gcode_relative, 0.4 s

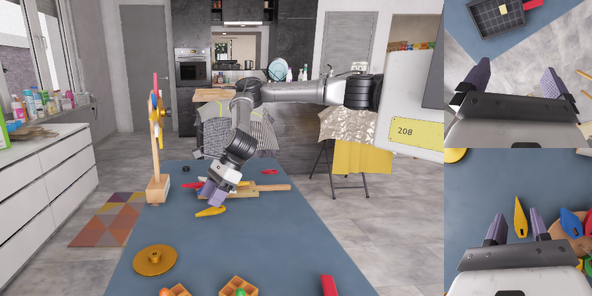R 549 -324 810, 55 -6 -84, -9 -100 1, 44. L 488 235 1048, 10 -30 -95, -93 -37 1, 94. Base. Camera 857 248 1159, -49 -82 -30, -85 52 -1

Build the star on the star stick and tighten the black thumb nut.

T1 G91 G1 X-0.1 Y0.2 Z-10.6 A0.6 B-0.3 C0.5 S43.8
